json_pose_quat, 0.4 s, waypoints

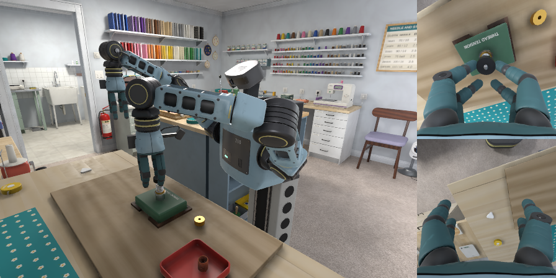R 522 -205 209, 0 0 -100, 0 100 0, 112, tips 19 -66 131, 19 66 131, -19 66 131, -19 -66 131. L 500 185 103, 0 0 -100, 8 100 0, 25, tips 18 19 131, 19 -21 131, -19 -14 129, -19 15 129. Base. Camera 618 721 384, -44 -84 -31, -89 46 1
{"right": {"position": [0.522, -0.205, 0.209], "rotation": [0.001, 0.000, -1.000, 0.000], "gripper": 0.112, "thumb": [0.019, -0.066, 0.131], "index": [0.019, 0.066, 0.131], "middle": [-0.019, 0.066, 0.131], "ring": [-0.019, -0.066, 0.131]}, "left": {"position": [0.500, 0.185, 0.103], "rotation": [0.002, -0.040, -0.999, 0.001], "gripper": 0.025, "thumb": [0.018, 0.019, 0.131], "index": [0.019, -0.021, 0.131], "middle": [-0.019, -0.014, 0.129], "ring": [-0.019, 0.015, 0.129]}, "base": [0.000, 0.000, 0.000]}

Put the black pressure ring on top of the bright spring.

{"right": {"rotation": [0.000, 0.000, -1.000, 0.000]}, "left": {"position": [0.501, 0.185, 0.092], "rotation": [0.002, -0.040, -0.999, 0.002], "gripper": 0.009, "thumb": [0.018, 0.014, 0.130], "index": [0.019, -0.013, 0.129], "middle": [-0.019, -0.012, 0.129], "ring": [-0.019, 0.014, 0.129]}, "base": [0.001, 0.000, 0.000]}
